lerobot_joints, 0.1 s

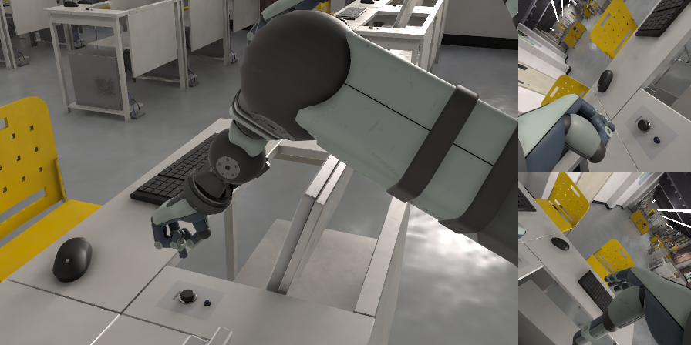R joints 151 39 57 101 70 -15 -31, 516 -225 1089, 0 0 -100, 100 0 0, 81, tips 13 -10 103, 18 89 104, 3 90 105, -11 90 102. L joints 118 5 54 90 53 9 -5, 574 24 857, -1 0 -100, -100 0 1, 0, tips 18 -37 68, 14 -40 105, 5 -37 63, -9 -34 56. Torso joints 637. Camera 238 559 1293, 33 -83 -44, -93 -37 0
{"right_j1.pos": 151.5, "right_j2.pos": 38.9, "right_j3.pos": 56.7, "right_j4.pos": 100.7, "right_j5.pos": 69.5, "right_j6.pos": -15.2, "right_j7.pos": -31.0, "right_grip.pos": 100, "right_thumb_x.pos": 12.5, "right_thumb_y.pos": -10.3, "right_thumb_z.pos": 103.3, "right_index_x.pos": 17.8, "right_index_y.pos": 89.0, "right_index_z.pos": 104.3, "right_middle_x.pos": 3.3, "right_middle_y.pos": 89.6, "right_middle_z.pos": 105.3, "right_ring_x.pos": -10.6, "right_ring_y.pos": 89.9, "right_ring_z.pos": 102.2, "left_j1.pos": 117.9, "left_j2.pos": 4.6, "left_j3.pos": 53.9, "left_j4.pos": 89.6, "left_j5.pos": 53.3, "left_j6.pos": 8.7, "left_j7.pos": -4.9, "left_grip.pos": 0, "left_thumb_x.pos": 17.8, "left_thumb_y.pos": -37.3, "left_thumb_z.pos": 67.5, "left_index_x.pos": 14.4, "left_index_y.pos": -40.2, "left_index_z.pos": 104.6, "left_middle_x.pos": 5.2, "left_middle_y.pos": -36.8, "left_middle_z.pos": 62.9, "left_ring_x.pos": -8.6, "left_ring_y.pos": -33.9, "left_ring_z.pos": 55.6, "t1.pos": 637.1}

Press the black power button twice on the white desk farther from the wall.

{"right_j1.pos": 151.5, "right_j2.pos": 39.0, "right_j3.pos": 56.7, "right_j4.pos": 100.8, "right_j5.pos": 69.5, "right_j6.pos": -15.2, "right_j7.pos": -31.0, "right_grip.pos": 100, "right_thumb_x.pos": 12.5, "right_thumb_y.pos": -10.3, "right_thumb_z.pos": 103.3, "right_index_x.pos": 17.8, "right_index_y.pos": 89.0, "right_index_z.pos": 104.3, "right_middle_x.pos": 3.3, "right_middle_y.pos": 89.6, "right_middle_z.pos": 105.3, "right_ring_x.pos": -10.6, "right_ring_y.pos": 89.9, "right_ring_z.pos": 102.2, "left_j1.pos": 112.7, "left_j2.pos": 0.6, "left_j3.pos": 51.8, "left_j4.pos": 84.4, "left_j5.pos": 50.8, "left_j6.pos": 10.9, "left_j7.pos": -5.1, "left_grip.pos": 0, "left_thumb_x.pos": 18.3, "left_thumb_y.pos": -37.7, "left_thumb_z.pos": 68.0, "left_index_x.pos": 14.1, "left_index_y.pos": -40.0, "left_index_z.pos": 104.8, "left_middle_x.pos": 5.2, "left_middle_y.pos": -36.8, "left_middle_z.pos": 62.8, "left_ring_x.pos": -8.7, "left_ring_y.pos": -33.9, "left_ring_z.pos": 55.5, "t1.pos": 637.1}
